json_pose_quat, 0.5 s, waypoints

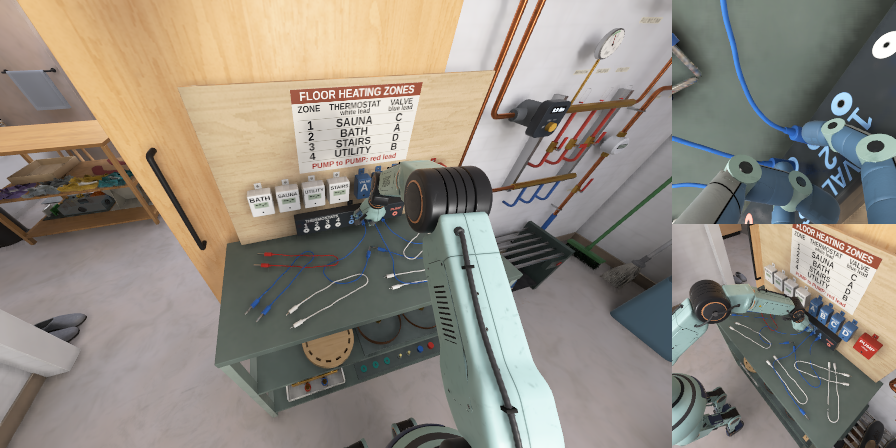R 678 -130 81, 37 0 -93, 93 0 37, 35, tips 0 28 102, 21 12 147, -22 12 146. Base. Camera 53 186 685, 72 -21 -66, -29 -96 0
{"arm": {"position": [0.678, -0.130, 0.081], "rotation": [0.135, 0.695, 0.694, 0.133], "gripper": 0.035, "thumb": [0.000, 0.028, 0.102], "index": [0.021, 0.012, 0.147], "middle": [-0.022, 0.012, 0.146]}, "base": [0.000, 0.000, 0.000]}

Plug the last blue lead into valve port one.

{"arm": {"position": [0.616, -0.131, 0.109], "rotation": [0.134, 0.695, 0.694, 0.133], "gripper": 0.036, "index": [0.021, 0.013, 0.147]}}
